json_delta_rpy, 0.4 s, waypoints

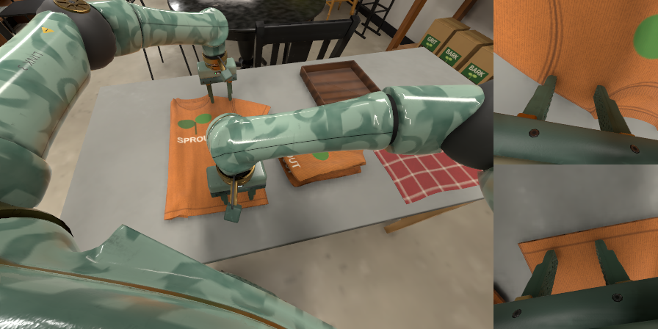R 336 117 21, 0 0 -100, -56 83 1, 50. L 646 321 20, 1 0 -100, -57 82 -1, 50. Base. Camera 175 27 456, 49 21 -84, 39 -92 0

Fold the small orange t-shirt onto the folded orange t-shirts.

{"right": {"position": {"x": 0.6, "y": -0.3, "z": -10.1}, "rotation": {"roll": 0.1, "pitch": 0.0, "yaw": 0.0}}, "left": {"position": {"x": 0.2, "y": -0.1, "z": -10.0}}, "base": {"forward": 0.0, "left": -0.1, "turn_left": 0.0}}
